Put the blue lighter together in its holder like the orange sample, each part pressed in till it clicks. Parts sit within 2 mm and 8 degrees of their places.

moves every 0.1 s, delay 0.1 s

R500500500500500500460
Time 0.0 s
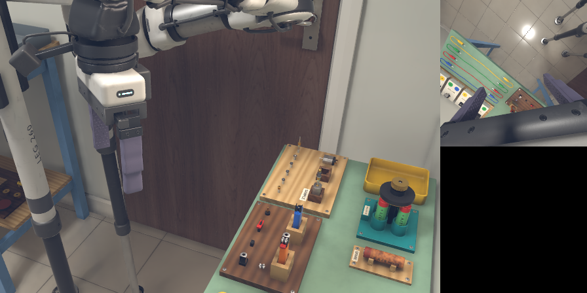C534 R467585363497599488449509586110e524554436

R505503504500499500460
R512508510499498501460
R520514517497495502500
R525518522495490503460
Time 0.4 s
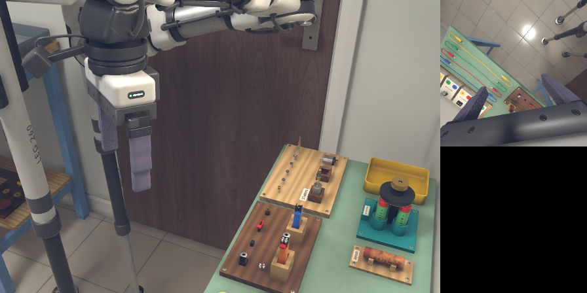C534 R471588366496599486446510584089e527557442

R528519524494486504460
R527519523493484506460
R527518523492484506460
R526518523492484506468
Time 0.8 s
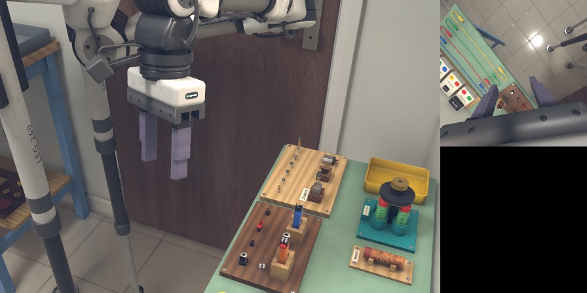C534 R483596376493596474429513569046e531568464

R526518522492483505500
R526519522492483505500
R526519522492483505500
R526518522492484506500e485539550
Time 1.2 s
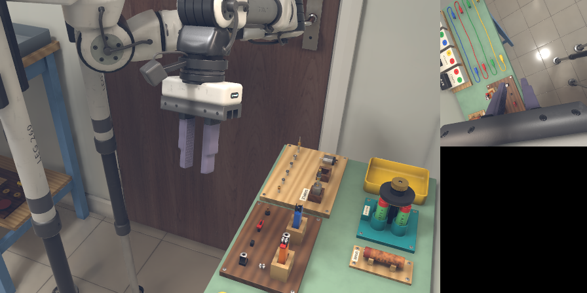C534 R493604386494592461413514548028e529581487

R526518522492484506500e480538547
R526519522493483505500e477538545
R525520521493483505500e473537544
R524521521492483506500
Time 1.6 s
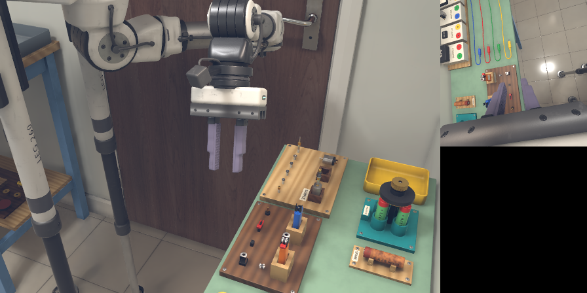C534 R504612395497587450404511524028e519598506

R524522520492483505500
R524523520492484505500
R524526520492484505500
R524531520493484505500
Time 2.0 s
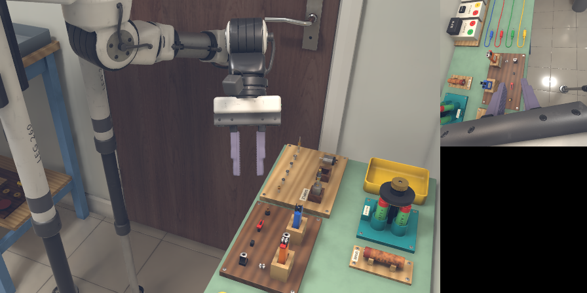C534 R514622404504580440400505500028e502614520

R520535517495487504500
R515537513497492503500
R509532508
R504524504500499500500
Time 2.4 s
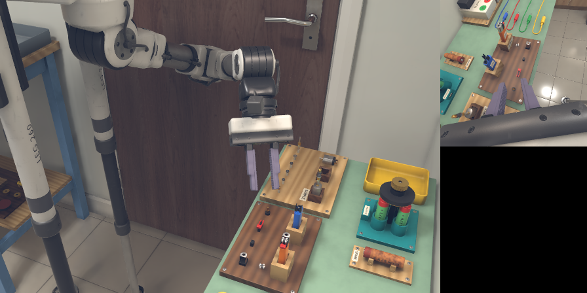C534 R521636409508577436401500487028e488626525

R501514501e492510500
hold
R500501500500500500500
hold
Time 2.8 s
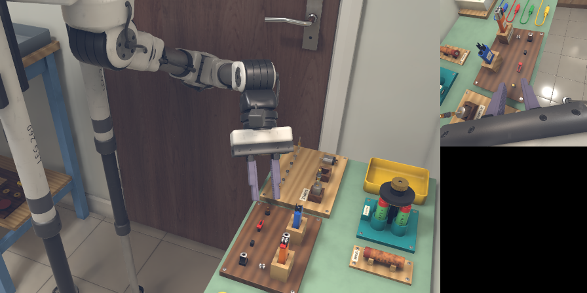C534 R521640410509577436401500487028e485628525

R500500500500500500485
R501503500
R502508500
R502512499
R502513499
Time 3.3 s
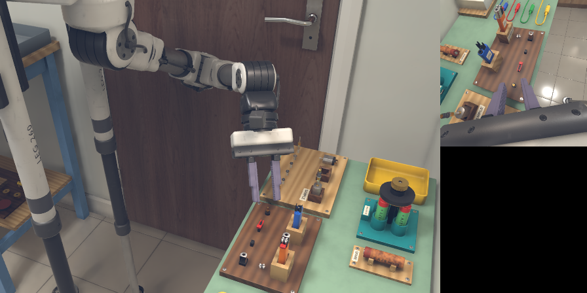C534 R521642410509577436401500487016e484630525

R501509500
R500504500
hold
hold
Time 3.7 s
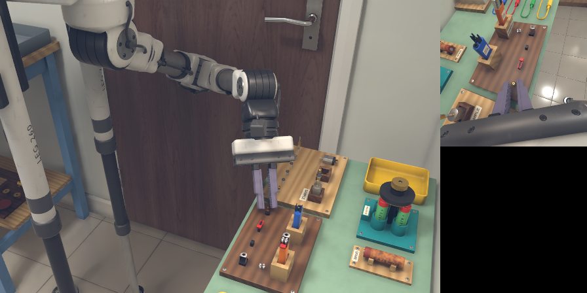C534 R522645409509577436401500487013e483630525

R500500500500500500487
hold
hold
hold
hold
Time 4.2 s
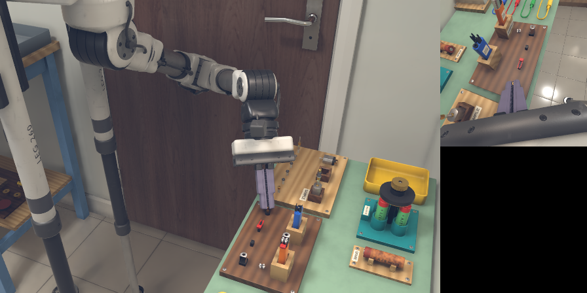C534 R522645409509577436401500487001e483630525

hold
R500490500
R501479500500502500500
R502470499500508500500
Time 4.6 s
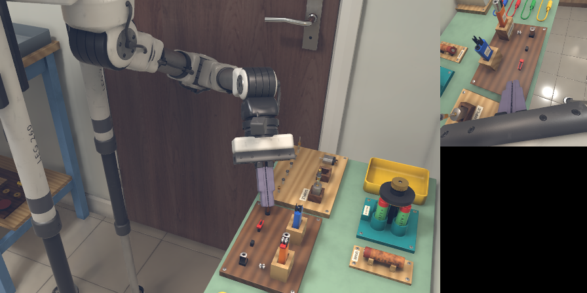C534 R522641409508577436401500487000e486628525

R503467498500514500500
R506467495500518500500
R509470490500519500500
R514476484500519500500
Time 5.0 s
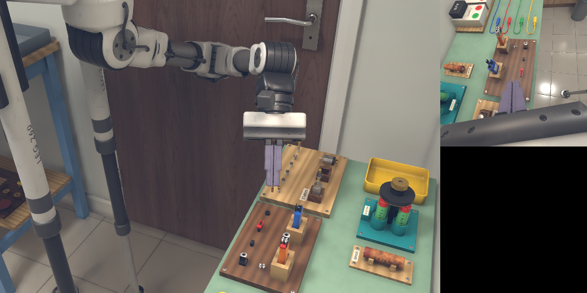C534 R524628407493577436401500511000e498619522

R518483480500519500500
R521491477500518500500
R521499477500515500500
R515508483500509500500
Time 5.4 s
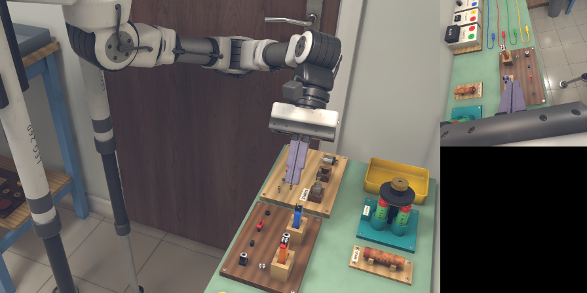C534 R532623398477577440406500535000e512612510

R507513492
R502510498
Re498507499
hold
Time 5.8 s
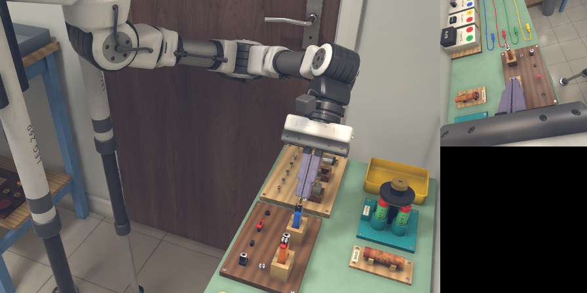C534 R534627396476577441408500538000e513614507

hold
R500500500
R499502500
R499503500
R500503500
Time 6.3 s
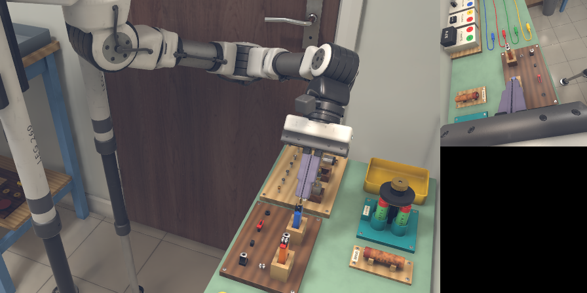C534 R534627396476577441408500538000e512615507

R500504500
R500506500
R500507500
R500506500
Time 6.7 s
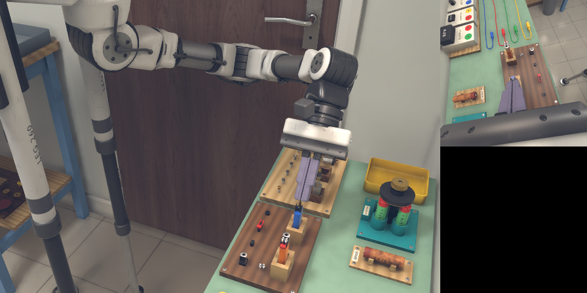C534 R534629396476577441407500538000e512616507

R500504500
hold
hold
R500503500
R500505500
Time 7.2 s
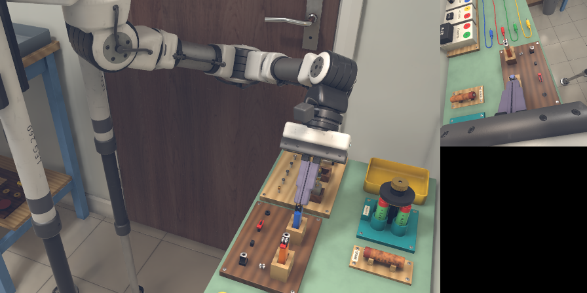C534 R534631396476577441407500538000e511617507

R500508500
R500510500
hold
hold
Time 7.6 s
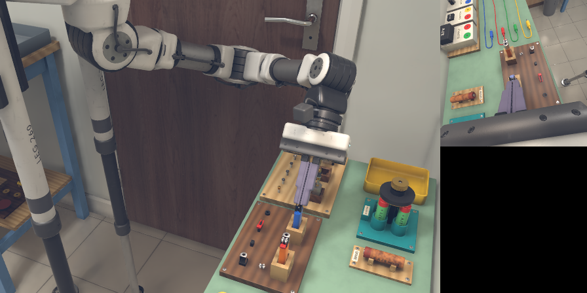C534 R534631396476576439407501538000e511618508

hold
R500506500502500500500
R500502500
R500499500
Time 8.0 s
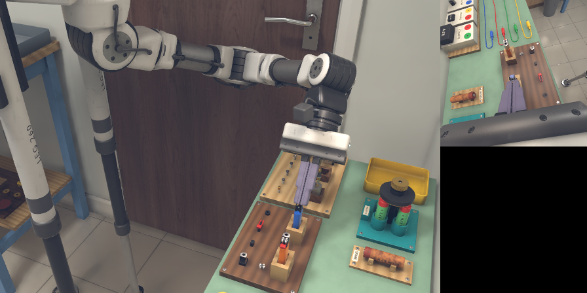C534 R534631396476576439407501538000e511618508

R500496500
hold
hold
hold
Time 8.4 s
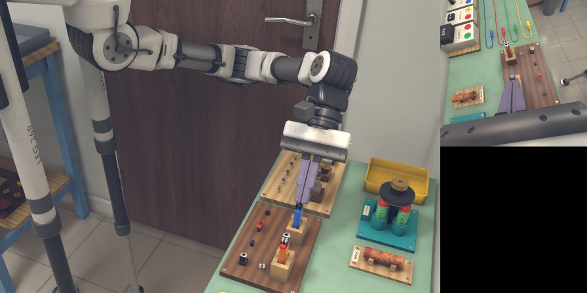C534 R534630397476577440407500538000e511616508

R500502500
R500504500500500500510
hold
hold
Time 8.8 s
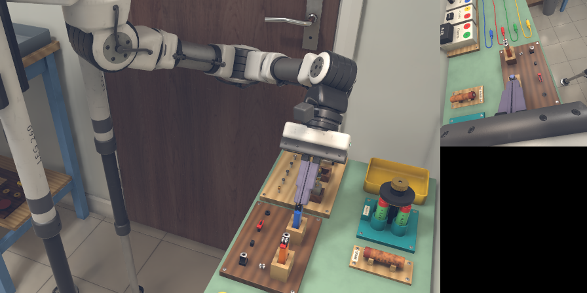C534 R534631396476577441407500538003e511617508

R500500500
hold
hold
R499491500500498500528
R498483500501496500500
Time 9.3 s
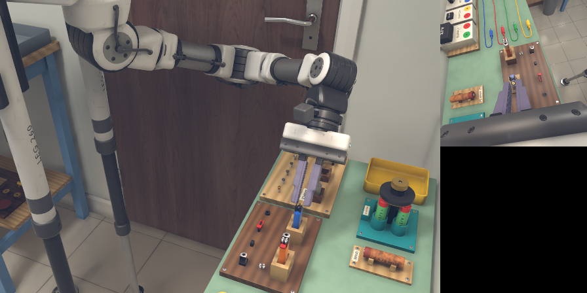C534 R534630396476577440407500537024e511616508

R495483501501490501500
R492490501502485501500
R491495502502481501500
R490497502502480501500
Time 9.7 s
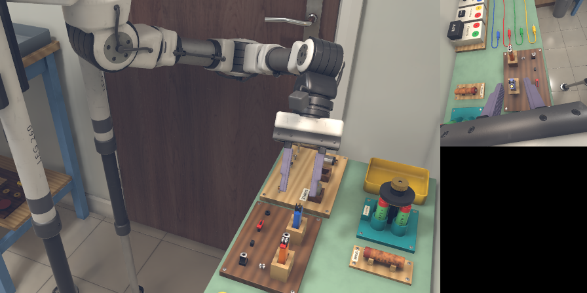C534 R531625397487578439402498518038e510613511

R490499502502480501500
R491500502502481501500
R491501502502481501500
R491501502502480501500e498497504
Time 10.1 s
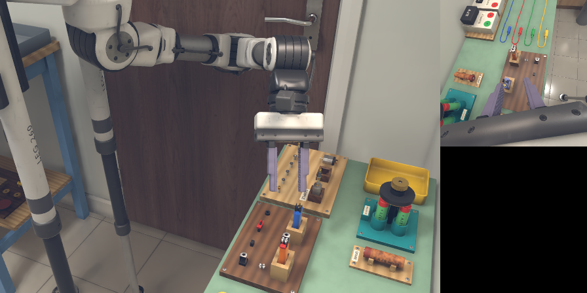C534 R527625398504580440401497490038e508611515

R490502501503480501500e502497499
R490502501503480501500
R491503500502480501500
R492504501502480501500
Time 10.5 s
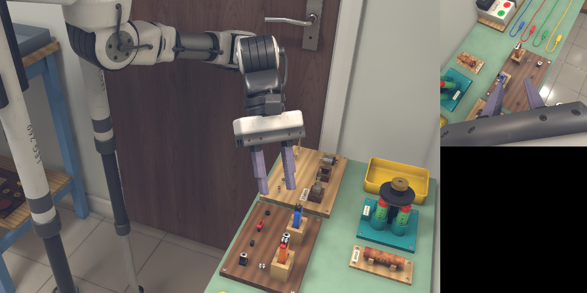C534 R523625398519582446408497462038e510609514

R492506500502480501500
R493507499503480501500
R494508499503480501500
R495509500503481501500
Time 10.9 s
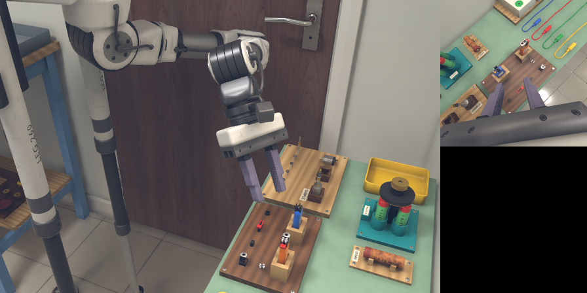C534 R520628398532584456422497437038e515607508

R497510500502480501500
R498510500502480501500
R498511500502480501500e513497476
R499512501503481501500e515483478
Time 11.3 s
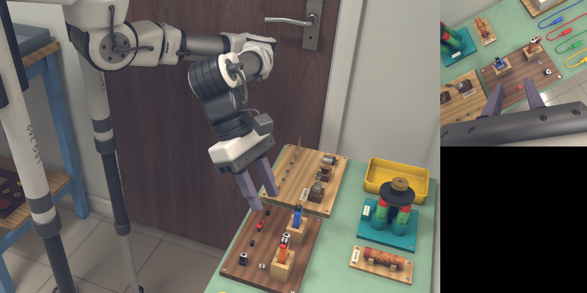C534 R519632398542586469443498418038e520606499

R499514501503482501500e515476479
R499516501502484501500e512479482
R500517500501490501500e506491490
R500516500e501500498
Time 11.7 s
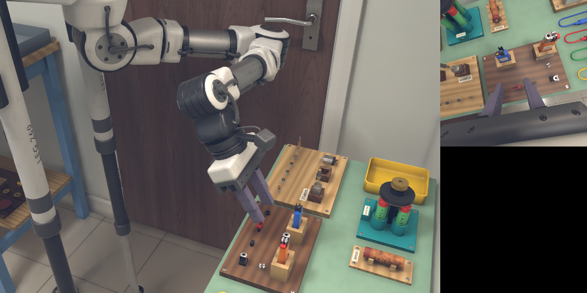C534 R519639398546587482462500407038e525599492

R500510500500500500500
hold
hold
hold
R500503500500500500496
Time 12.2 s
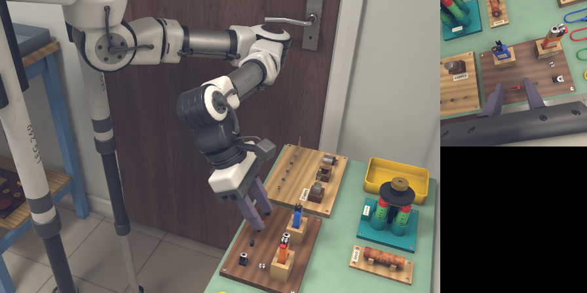C534 R519641398546587482462500407038e525600492

R500506500499500500500
R500507500
R500506500
R500504500
